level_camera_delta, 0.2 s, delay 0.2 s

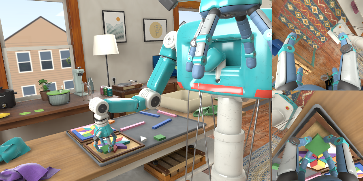R -170 430 917, 4 98 17, -56 -12 82, 43, tips 0 -28 123, 28 0 123, 0 28 123, -28 0 123. L 140 31 323, 0 100 -1, -59 1 81, 126, tips 0 73 123, 73 0 123, 0 -73 123, -73 0 123. Base. Camera 479, -1 18 98, 100 7 0

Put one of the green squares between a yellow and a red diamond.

R502504501499498501485t500508497i487500495m500487496r514500495 L500500500
